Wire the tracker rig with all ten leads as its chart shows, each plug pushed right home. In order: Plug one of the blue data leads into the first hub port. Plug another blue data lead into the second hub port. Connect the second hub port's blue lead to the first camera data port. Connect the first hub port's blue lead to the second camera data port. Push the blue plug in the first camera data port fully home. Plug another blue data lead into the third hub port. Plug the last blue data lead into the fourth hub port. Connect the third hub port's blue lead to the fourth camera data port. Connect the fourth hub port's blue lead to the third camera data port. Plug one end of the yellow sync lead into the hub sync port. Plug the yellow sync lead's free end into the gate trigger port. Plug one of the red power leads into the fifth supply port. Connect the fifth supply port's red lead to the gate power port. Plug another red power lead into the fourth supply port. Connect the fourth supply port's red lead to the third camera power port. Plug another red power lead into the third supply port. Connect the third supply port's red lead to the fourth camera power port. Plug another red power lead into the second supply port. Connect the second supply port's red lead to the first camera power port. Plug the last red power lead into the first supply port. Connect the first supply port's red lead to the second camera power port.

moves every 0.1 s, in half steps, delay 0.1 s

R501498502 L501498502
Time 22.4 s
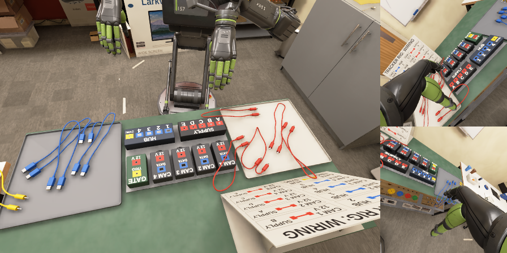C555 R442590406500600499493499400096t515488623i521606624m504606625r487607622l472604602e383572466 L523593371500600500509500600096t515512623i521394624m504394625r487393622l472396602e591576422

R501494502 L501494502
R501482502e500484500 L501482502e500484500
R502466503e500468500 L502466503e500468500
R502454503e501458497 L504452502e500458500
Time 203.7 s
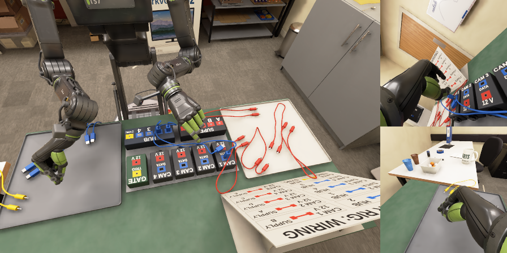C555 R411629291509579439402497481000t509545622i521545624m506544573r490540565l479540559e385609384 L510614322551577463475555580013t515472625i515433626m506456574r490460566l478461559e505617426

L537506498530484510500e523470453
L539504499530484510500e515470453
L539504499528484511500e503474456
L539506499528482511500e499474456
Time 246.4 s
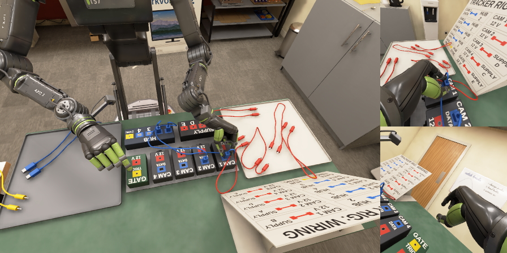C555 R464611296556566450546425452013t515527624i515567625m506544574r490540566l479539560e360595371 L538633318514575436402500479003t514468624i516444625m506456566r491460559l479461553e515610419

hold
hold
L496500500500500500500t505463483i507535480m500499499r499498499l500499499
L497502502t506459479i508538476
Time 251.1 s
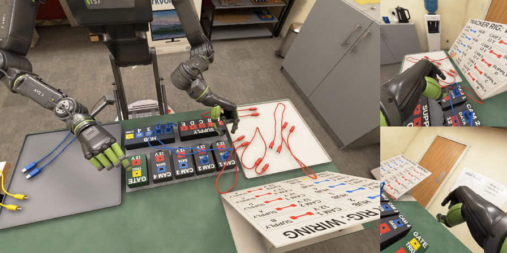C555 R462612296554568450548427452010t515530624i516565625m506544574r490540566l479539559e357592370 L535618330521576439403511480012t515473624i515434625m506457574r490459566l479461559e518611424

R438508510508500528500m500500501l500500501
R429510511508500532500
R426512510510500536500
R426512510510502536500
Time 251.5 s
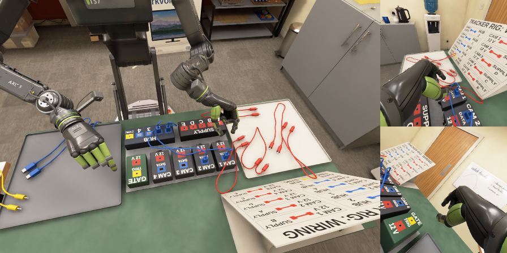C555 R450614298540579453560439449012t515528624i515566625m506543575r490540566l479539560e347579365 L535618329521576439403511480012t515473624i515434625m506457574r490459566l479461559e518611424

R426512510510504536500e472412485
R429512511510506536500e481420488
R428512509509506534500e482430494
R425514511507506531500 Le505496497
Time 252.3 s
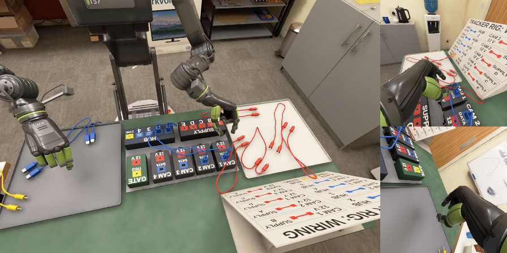C555 R414622302496593463576479439012t515527624i515566625m506543575r490540566l479539560e333551365 L535618329521576439403511480012t515473624i515434625m506457574r490459566l479461559e519611424

R405520514503502517500
R405520517503502517500e462480530
R406520518502502515500
R407518525504502514500
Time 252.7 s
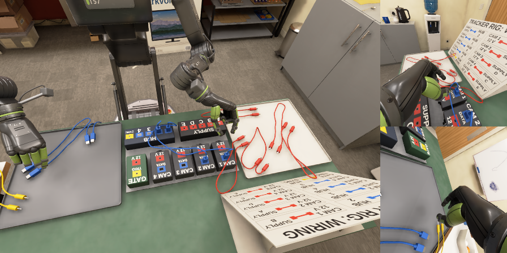C555 R392627305483592465577490437012t515527624i515566625m506543575r490540566l479539560e324548372 L535618329521576439403511480012t515473624i515434625m506457574r490459566l479461559e519611424

R415516529503502512500
R436512526502500511500
R458508516
R482502509500500504500
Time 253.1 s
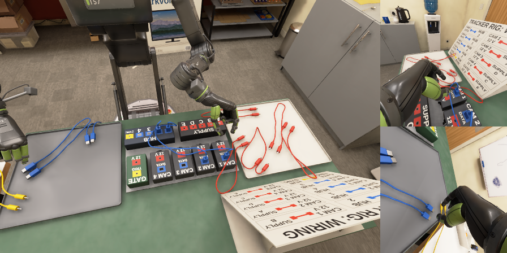C555 R372631310474591467578499437012t515527624i515566625m506543575r490540566l479539560e315547382 L535617330521576439403511480012t515473624i515434625m506457574r490459566l479461559e519611423

hold
hold
hold
R501496502
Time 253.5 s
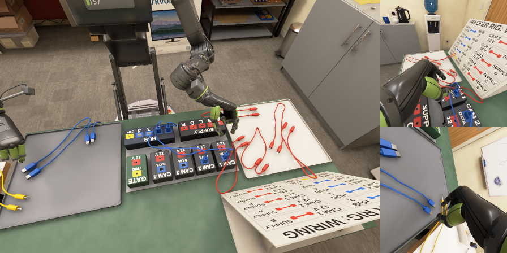C555 R371632311473591467577500437012t515527624i515566625m506543575r490540566l479539560e314547382 L535618329521576439403511480012t515473624i515434625m506457574r490459566l479461559e519611423

hold
R502502503498500501500
R503508505494500506500
R505516509488500512500
R506526513480500517500
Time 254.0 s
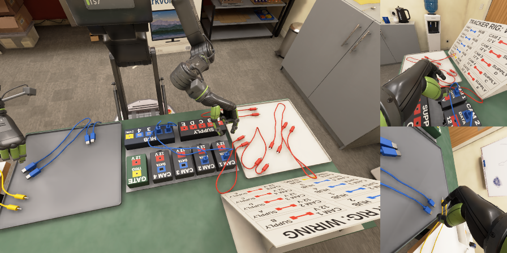C555 R371633311471589466577500437012t515527624i515566625m506543575r490540566l479539560e315548382 L535618329521576439403511480012t515473624i515434625m506457574r490459566l479461559e519611423

R507532515475500520500
R509534515473500521500
R508534514473498521500
R509532511475498520500
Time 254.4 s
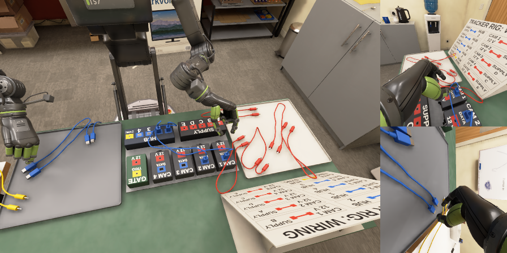C555 R372640313458576449577500437012t515527624i515566625m506543575r490540566l479539560e318559380 L535618329521576439403511480012t515473624i515434625m506457574r490459566l479461559e519611423

R506530510482500516500
R504528507489500509500
R502522503
R502514499498500501500
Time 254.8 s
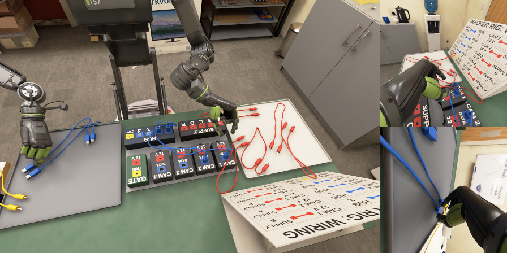C555 R373646314452565441578500437012t515527624i515566625m506543575r490540566l479539560e321565378 L535618329521576439403511480012t515473624i515434625m506457574r490459566l479461559e519611423

R499506494
R496500490
R493500488
R490500487
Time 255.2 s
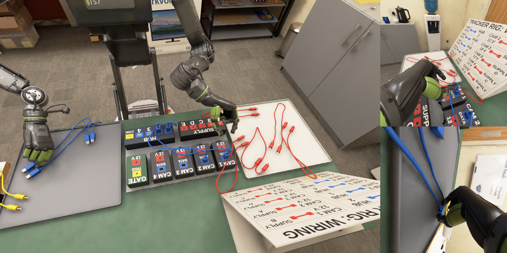C555 R373648313452565441578500437012t515527624i515566625m506543575r490540566l479539560e322566377 L535618329521576439403511480012t515473624i515434625m506457574r490459566l479461559e519611423

R493500493
R495502496
hold
hold
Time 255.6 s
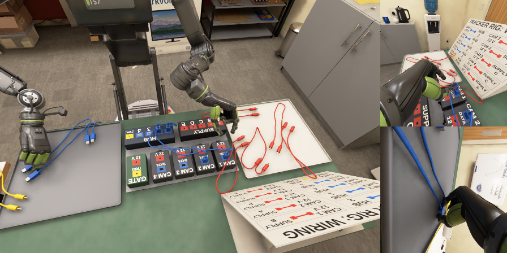C555 R371649310452564441578500437012t514527624i515566625m506543575r490540566l479539560e322566377 L535618329521576439403511480012t515473624i515434625m506457574r490459566l479461559e519611423

Rt501505500i501496500
hold
hold
Rt500504500i500495500
Rt500504500i500495500
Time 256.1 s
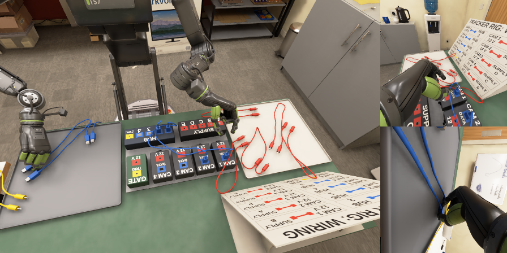C555 R371649310452564440578500437008t515531624i515565626m506543575r490540566l479539560e322566377 L535618329521576439403511480012t515473624i515434625m506457574r490459566l479461559e519611423

Rt500504500i500494500
Rt500504500i501493499
Rt501500500i501496499
Rt501511496i502485495m500500498r500500499l500500498
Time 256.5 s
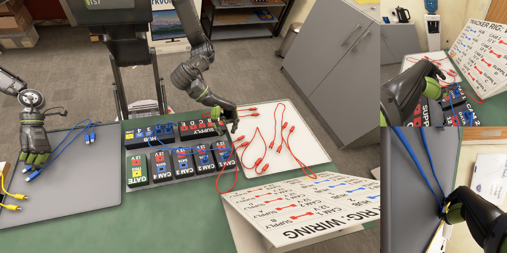C555 R371649310452564440578499437004t515534625i515563627m506543575r490540566l479539560e322566377 L535618329521576439403511480012t515473624i515434625m506457574r490459566l479461559e519611423

Rt503523491i505475490m500500497r500500497
Rt504530486i506468485l501500497
R500504507m500500497r500500497
R501510513m500500497r500500497l501501497
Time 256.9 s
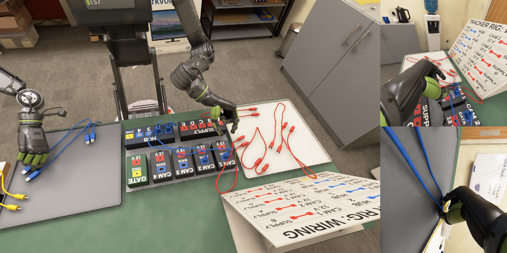C555 R371647309452564440577499437000t511538623i521560626m506544572r490540563l479539557e322566377 L535618330521576439403511480012t515473624i515434625m506457574r490459566l479461559e519611423

R500494507i503469484m500500497r500500497
R498480504i505468484m500500497r500500497l500500498
R500468500t508521492i504475489m500500497r500500497l500500498
R501464502t506513496i502483494m500500497l500500498e494480501
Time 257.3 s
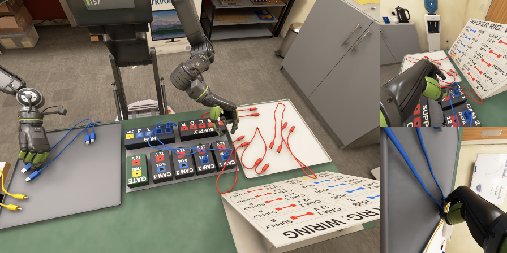C555 R371647310452565441578500437000t510537623i516560626m506544569r490540560l479540555e321565378 L535618329521576439403511480012t515473624i515434625m506457574r490459566l479461559e519611423

R501470502t505512496i503484494m500500497r500501497l500501498e496482500
R501478502t503513496m500500497l500501498e496486500
R501488502t502514495m500500497
Rt501515496i503485495m500501498r499501499l500501499
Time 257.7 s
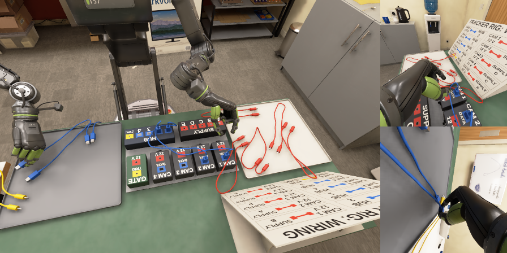C555 R371641311452565441578500437002t513534624i516560625m506544565r491541557l479541552e320561378 L535618329521576439403511480012t515473624i515434625m506457574r490459566l479461559e519611424

hold
hold
R501454502t501514495r500502499
R501410502
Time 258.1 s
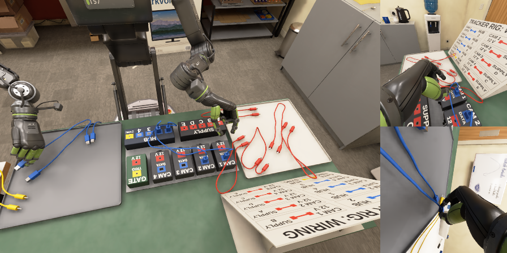C555 R371640310452565441578500437002t511535624i517560626m506545563r490542556l478542551e320561378 L535618329521576439403511480012t515473624i515434625m506457574r490459566l479461559e519611424

R501392502t502516494i501484494
R502400503t504518493i502481492e476456522
R501438502t504521492i502478491e487472513
R501478502t505519493i502480492m500500499e497488502
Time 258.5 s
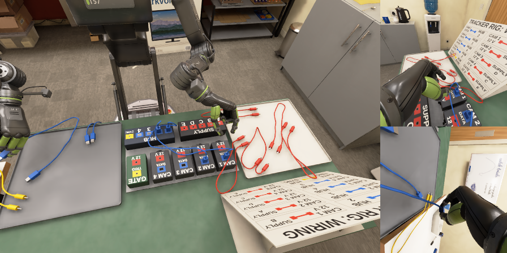C555 R371620311452564440578500437002t509536623i517559626m506545563r490543556l478542551e314552383 L535617330521576439403511480012t515473624i515434625m506457574r490459566l479461559e519611424

Rt505516495i501483494
Rt505513496i503485494
hold
B499503498
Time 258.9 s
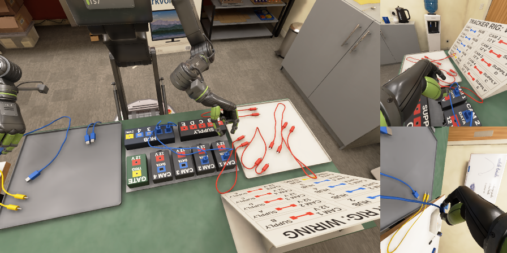C555 R371618311452565441578500437002t507536623i516559626m507545562r490543556l478542551e313551383 L535618329521576439403511480012t515473624i515434625m506457574r490459566l479461559e519611423

R501498502i502486495 B497509493
B495518486
B493528479
B490537472
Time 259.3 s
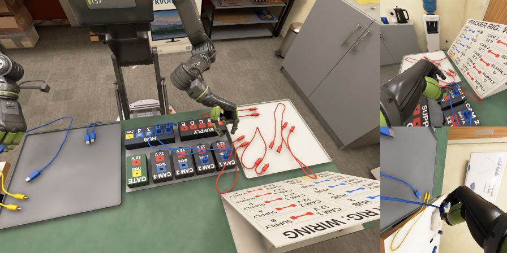C555 R371618313451565442576500435002t507535623i517559625m507545562r490543556l478542551e316551388 L535617329520576438402511482012t515473624i515434625m506457574r490459566l479461559e522611424

B488545467
B487552462
B486557457
B485561454
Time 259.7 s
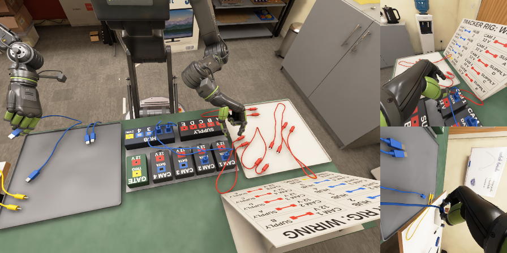C555 R376618328445564447570500428002t507535623i517559625m507545562r490543556l478542551e328551407 L541617328514576437401511492012t515473624i515434625m506457574r490459566l479461559e537611423

B485563452
B484565451
B484566450
B484565451
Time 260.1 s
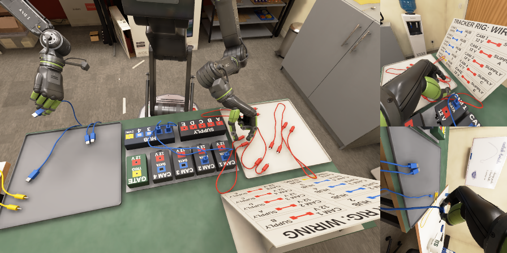C555 R386618351437564457557500418002t507535623i517559625m507545562r490543556l478542551e354551441 L549618323503576435401511508012t515473624i515434625m506457574r490459566l479461559e562611417

B485562453
B486558457
B487553460
B488547465
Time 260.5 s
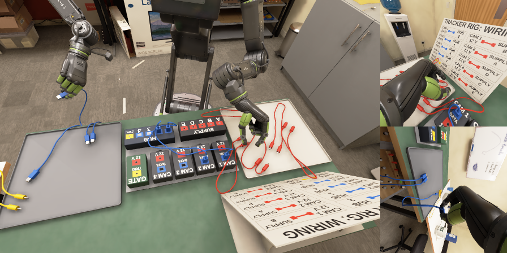C555 R397617368432564465546500411002t507535623i517559625m507545562r490543556l478542551e372551457 L555618320495576435403511520012t515473624i515434625m506457574r490459566l479461559e577611412

B490540470
B492531476
B494522483
B496513490
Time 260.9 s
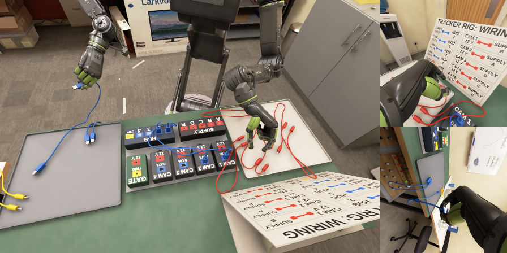C555 R406617379429564471537500407002t507535623i517559625m507545562r490543556l478542551e390551470 L559618316489576436405511529012t515473624i515434625m506457574r490459566l479461559e589611406

hold
hold
hold
L501498502
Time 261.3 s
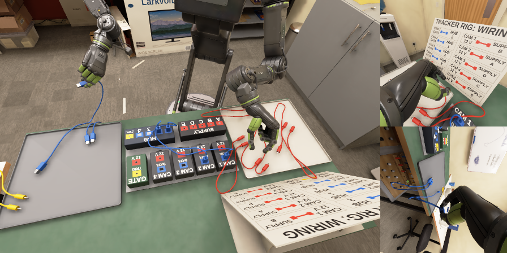C555 R407618381429564473536500407002t507535623i517559625m507545562r490543556l478542551e393551473 L558618315488576436406511531012t515473624i515434625m506457574r490459566l479461559e591611405

hold
hold
hold
hold
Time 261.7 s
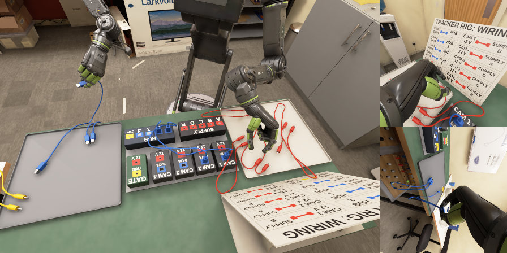C555 R407618381429564473536500407002t507535623i517559625m507545562r490543556l478542551e393551473 L558618315488576436406511531012t515473624i515434625m506457574r490459566l479461559e591611405

hold
hold
hold
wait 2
R510498489502504496500 L494496501502504496500
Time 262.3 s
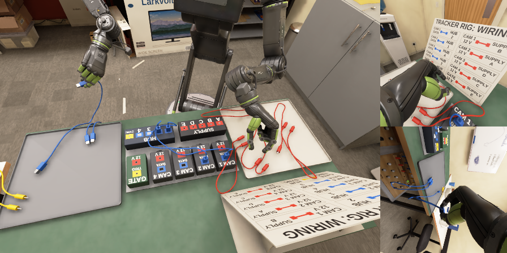C555 R407618381429564473536500407002t507535623i517559625m507545562r490543556l478542551e393551473 L558618315488576436406511531012t515473624i515434625m506457574r490459566l479461559e591611405

R519498474504508491500 L485494502505510492500
R528498454504516483500 L475494501507518489500
R538500439503522479500 L466492502508524483500
R544500430504524476500t504516495i501485495 L461490501509526480500
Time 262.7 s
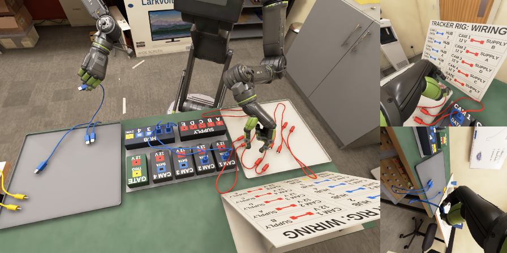C555 R410618375432570479529500404002t507535623i517559625m507545562r490543556l478542551e395551465 L555617316487579440409515539012t515473624i515434625m506457574r490459566l479461559e591610404

R546500429505524474500 L459490502509526480500
R544498435502524473500t505519494i502482493e533498423 L460490504508528479500
R542498443500524474500t506521492i503478491 L463490504505528478500
R539500452499524475500t506519493i503480491 L463490504503526479500e501484483
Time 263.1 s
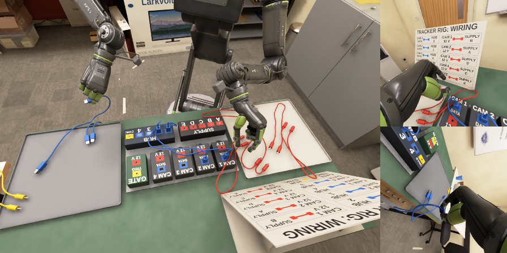C555 R420620361444583493511499401001t507536623i516559626m507545562r490543556l478542551e401551446 L546616316489585448422525557012t515473624i515434625m506457574r490459566l479461559e589608400

R537502461498524473500t505513496i502486495l500500499 L463490504502526480500
R536500466498526473500 L463492504499528479500
R535502469496526474500 L461492505498528478500
R533502470494524475500t506514496 L461490505496528479500
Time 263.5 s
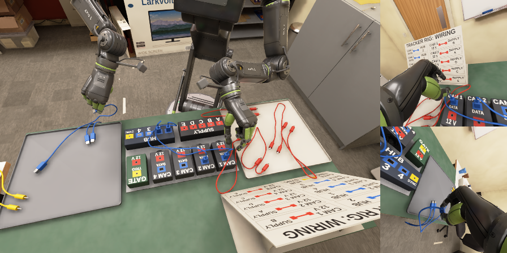C555 R429621351462592502492499400001t506535623i517558625m507545562r490543555l478542550e408553436 L537614317493587451440536572012t515473624i515434625m506457574r490459566l479461559e589605397

R532502471492524476500 L461492505495530480500
R534502472491524475500 L463492504495530480500
R534502472490524476500 L463492504493530481500
R533502477490526476500 L464492506493530481500
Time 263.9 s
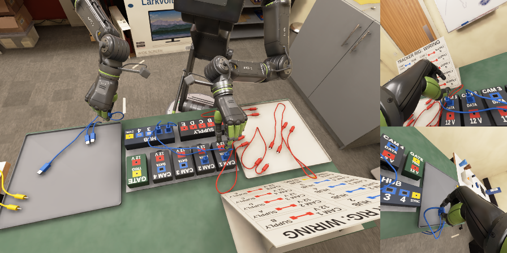C555 R438622344483599502470497405001t506535623i517559625m507545562r490543555l478542550e413558430 L527613317497586449467548582012t515473624i515434625m506457574r490459566l479461559e589603394

R533502484488526477500 L465492508491528482500
R534504493487526480500e513514490 L466492507489528483500e509486488
R531504497488528481500 L466492507488528484500
R531504500487528482500 L468494506488530484500
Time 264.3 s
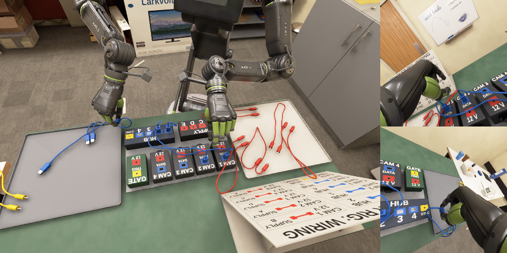C555 R446623340500600496451496413001t506535623i517559625m507545562r490543555l478542550e416561428 L519611318497582443493557582012t515473624i515434625m506457574r490459566l479461559e591600392

R532506502486526481500 L467494504489530486500
R533504501484526482500 L467492504487528487500
R532504502485528483500 L466494507485530488500
R534504502483528484500 L468494506485530488500
